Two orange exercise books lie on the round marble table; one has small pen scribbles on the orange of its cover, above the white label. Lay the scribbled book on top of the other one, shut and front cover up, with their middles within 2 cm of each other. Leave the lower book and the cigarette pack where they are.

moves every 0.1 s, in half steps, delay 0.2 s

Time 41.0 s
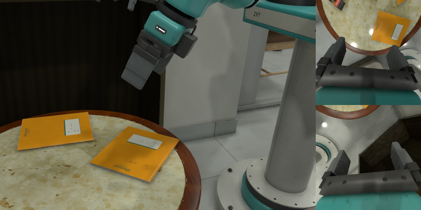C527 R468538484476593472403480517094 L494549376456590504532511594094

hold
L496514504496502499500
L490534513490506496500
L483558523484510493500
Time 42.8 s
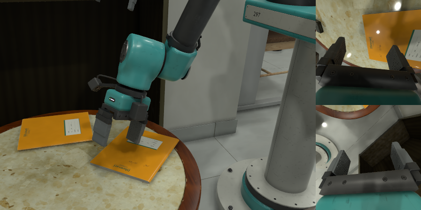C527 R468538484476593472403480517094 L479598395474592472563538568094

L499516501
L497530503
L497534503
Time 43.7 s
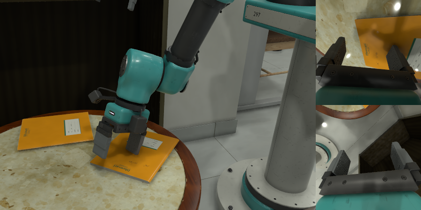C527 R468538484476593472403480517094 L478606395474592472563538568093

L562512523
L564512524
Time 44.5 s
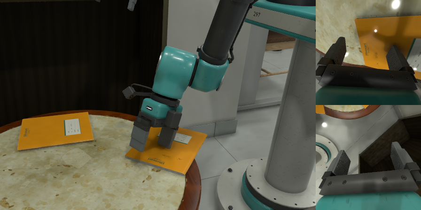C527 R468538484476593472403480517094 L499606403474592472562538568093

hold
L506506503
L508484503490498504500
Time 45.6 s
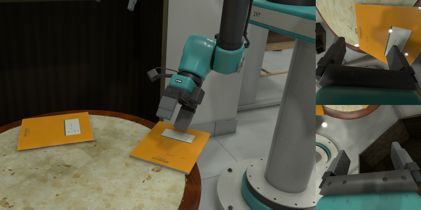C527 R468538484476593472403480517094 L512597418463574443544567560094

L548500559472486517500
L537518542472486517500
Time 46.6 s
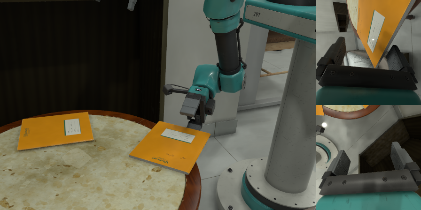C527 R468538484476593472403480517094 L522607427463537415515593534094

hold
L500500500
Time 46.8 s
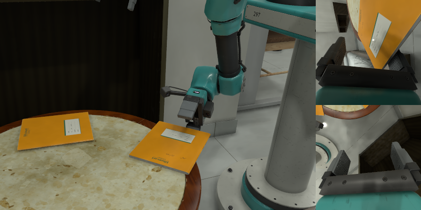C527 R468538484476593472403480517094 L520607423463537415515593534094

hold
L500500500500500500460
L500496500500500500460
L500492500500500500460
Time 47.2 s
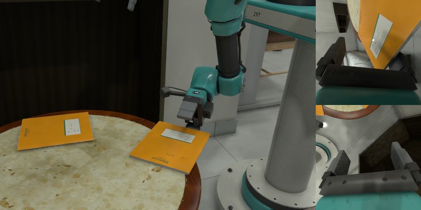C527 R468538484476593472403480517094 L520607423463537415515593534094

L500486500500500500460
L500484500500500500460
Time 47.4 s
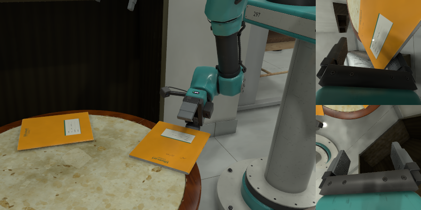C527 R468538484476593472403480517094 L520606423463537415515593534082

L500482500500500500460
L500482500500500500460
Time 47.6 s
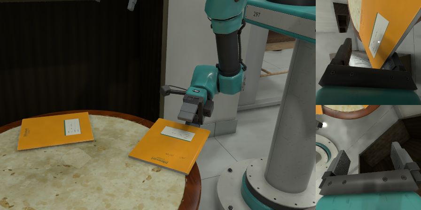C527 R468538484476593472403480517094 L520605423463537415515593534064

L500480500500500500460
L500482500500500500463
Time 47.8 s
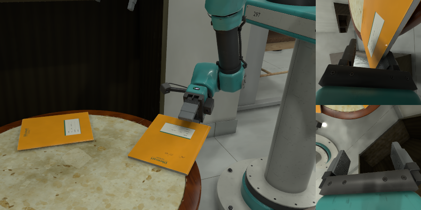C527 R468538484476593472403480517094 L520602423463537415515593534042

L500484500
L500484500
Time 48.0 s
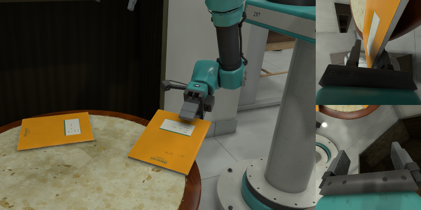C527 R468538484476593472403480517094 L520601423463537415515593534028

L500484500
L500486500
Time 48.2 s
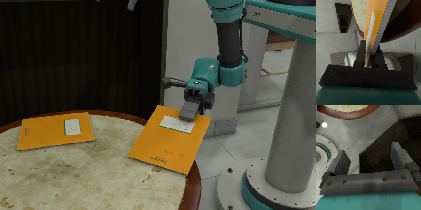C527 R468538484476593472403480517094 L520599423462537415515593534010

L499480499
L500472500
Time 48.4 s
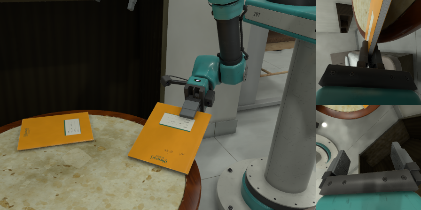C527 R468538484476593472403480517094 L520597423463537415515593534007

L500470500
L500474500
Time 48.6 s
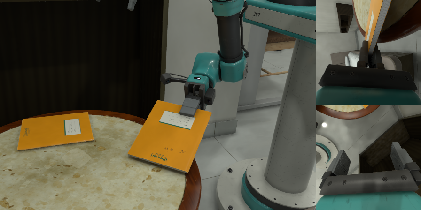C527 R468538484476593472403480517094 L520595423463538415515593534006

L500484500
hold
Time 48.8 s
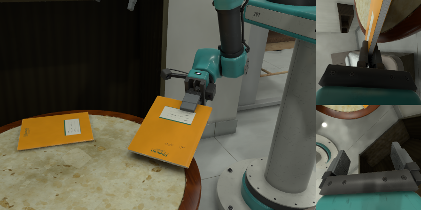C527 R468538484476593472403480517094 L520592423463538415515593535006

hold
L472500503499506501500
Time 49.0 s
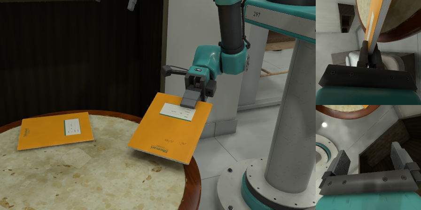C527 R468538484476593472403480517094 L520590423463538415515593535006

L443498506499514501500
L419498507500522500500
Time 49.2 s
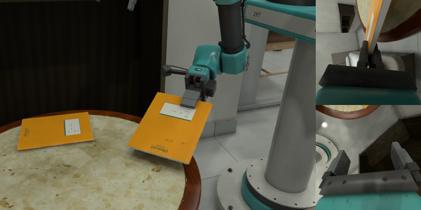C527 R468538484476593472403480517094 L520590423463538415515593534006

L402498510500528500500
L393498511499530501500
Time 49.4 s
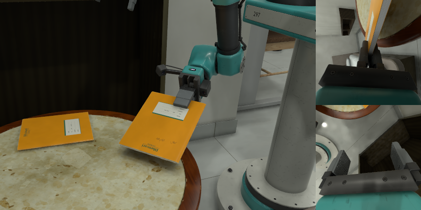C527 R468538484476593472403480517094 L514590424458537417517593533006

L394496513499530501500
L393496511501530501500
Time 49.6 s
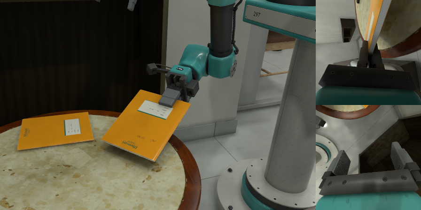C527 R468538484476593472403480517094 L504590424450538422520593531006

L391496510501530501500
L390496511500530500500
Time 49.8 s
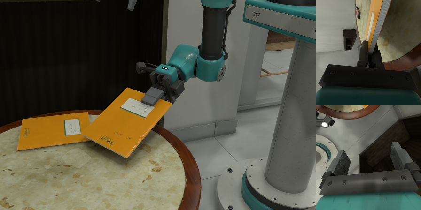C527 R468538484476593472403480517094 L489589426440537429524593528006

L394496513500530500500
L394498513500530500500
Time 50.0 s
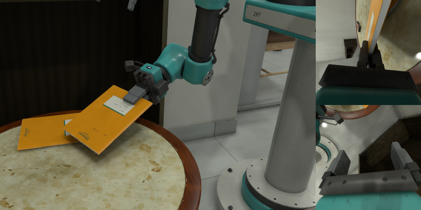C527 R468538484476593472403480517094 L480589427434537434526593526006

L400500513499528501500
L412510511500526503500
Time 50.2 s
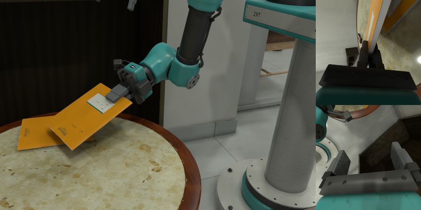C527 R468538484476593472403480517094 L465589428426538444530593523006

L435522508501520501500
L463528503500512500500
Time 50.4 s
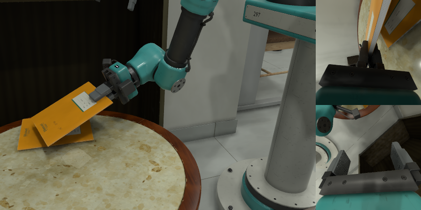C527 R468538484476593472403480517094 L457589429422537449532593520006

L484530501
L497518503
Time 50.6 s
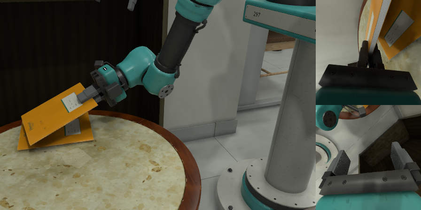C527 R468538484476593472403480517094 L448592430418537456533593517006

L499504501
L500500500
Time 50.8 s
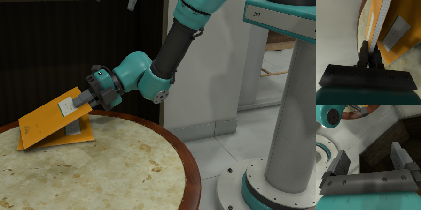C527 R468538484476593472403480517094 L447595430418538457534593517006

hold
L500500500501500501540
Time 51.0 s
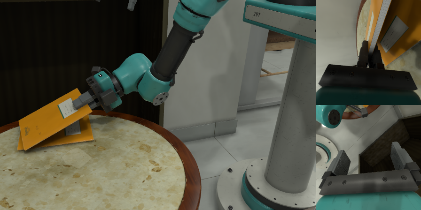C527 R468538484476593472403480517094 L447595431418538457534593517006

L500502500501500501540
L500504500501500499540
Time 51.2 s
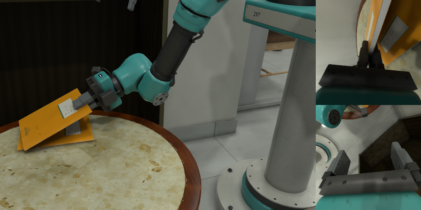C527 R468538484476593472403480517094 L447595431418537457533593517006

L501508501503500492540
L501512501507500484533
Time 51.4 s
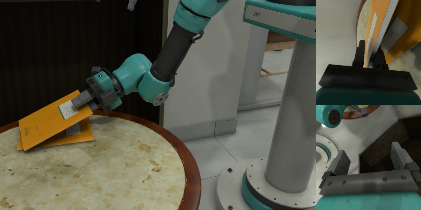C527 R468538484476593472403480517094 L447596431418538458533593517023

L503516500511500477500
L504520501516500470500
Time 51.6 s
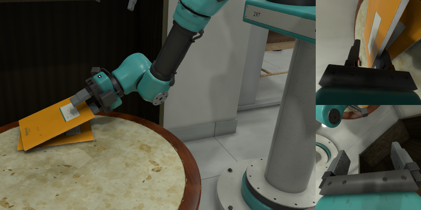C527 R468538484476593472403480517094 L447597431419542458537591519041

L506520503517500469500
L508520506516500470500
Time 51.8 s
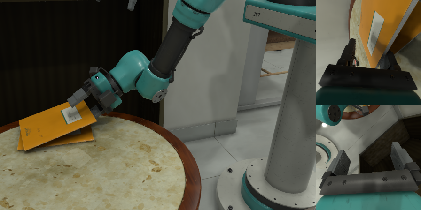C527 R468538484476593472403480517094 L448599430424551460546586523059

L516514510513500476500
L524506513508500483500
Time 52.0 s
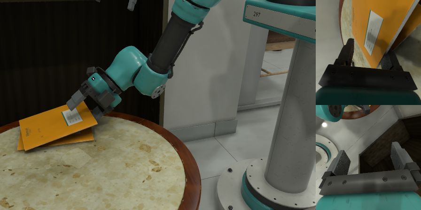C527 R468538484476593472403480517094 L448601431430562464555578528060

L530504513507500484500
L533500513508500483500
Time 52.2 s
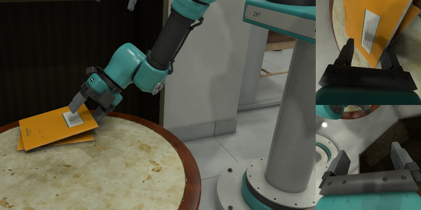C527 R468538484476593472403480517094 L450603432436569467561572532060

L537474506511500480500
L542448497513500476500
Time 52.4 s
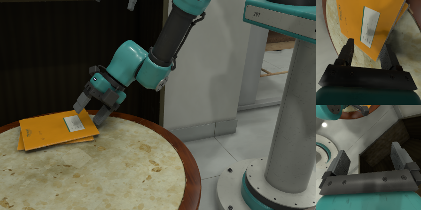C527 R468538484476593472403480517094 L455603434441575470567566534060

L544430490513500473500
L544426487513500473500
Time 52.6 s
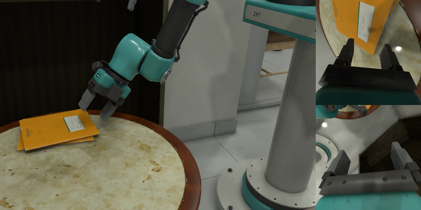C527 R468538484476593472403480517094 L458599434446579473571561536060

L537438489511500477500
L528452492508500483500
